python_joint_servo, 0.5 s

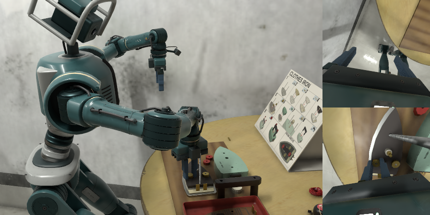R joints 91 47 -107 118 83 -75 -37, 387 -175 831, 0 0 -100, 95 31 0, 20. L joints 97 73 -77 126 -77 105 -126, 340 297 1008, 0 1 -100, 0 -100 -1, 110. Torso joints 344. Base. Camera 203 -1235 1467, 9 93 -35, 99 -10 -4
right.servo_j([1.591, 0.823, -1.870, 2.053, 1.450, -1.309, -0.638])
right.gripper.move(0.020)
left.servo_j([1.688, 1.276, -1.341, 2.194, -1.339, 1.833, -2.191])
left.gripper.move(0.110)
torso.move(0.344)
base.move(0.000, 0.000, 0.000)

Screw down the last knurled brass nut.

right.servo_j([1.571, 0.828, -1.844, 2.056, 1.440, -1.325, -0.143])
right.gripper.move(0.035)
left.servo_j([1.690, 1.275, -1.340, 2.192, -1.337, 1.835, -2.191])
